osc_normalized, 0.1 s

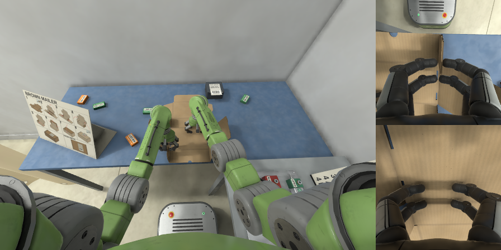R 578 -71 1, 1 0 -100, 0 100 0, 47, tips 18 -31 131, 18 32 131, -18 32 131, -18 -31 131. L 440 92 51, -14 -3 -99, 0 100 -3, 7, tips 19 14 131, 18 -10 131, -18 -9 131, -18 9 131. Base. Head -2 56. Camera 100 -2 775, 56 -2 -83, -3 -100 0

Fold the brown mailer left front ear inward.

[0.000, 0.000, 0.000, 0.000, 0.000, 0.000, 0.11, 0.000, 0.000, 0.000, 0.000, 0.000, 0.000, 0.000, 0.000, 0.000, 0.000, 0.000, 0.000, 0.000, 0.000, 0.000, 0.000, 0.000, 0.000, 1.00, 0.000, -0.010, 0.000, 0.000, 0.009, 0.000, 0.000, 0.000, 0.000, 0.000, -0.006, 0.000, 0.000, 0.000, 0.000, 0.000, 0.000]
